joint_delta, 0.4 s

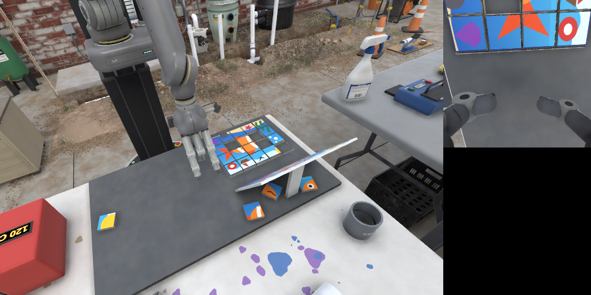R joints -14 43 -4 116 -2 22 11, 541 91 70, 6 -1 -100, 99 -14 6, 49, tips 0 -37 159, 30 125 157, 0 35 161, -30 125 157. Torso joints 812. Base. Camera 1075 -62 590, -66 30 -69, 48 87 -8

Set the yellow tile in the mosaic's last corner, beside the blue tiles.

R646511516469481527398501t500500500i500500500m500500500r500500500 B500500500
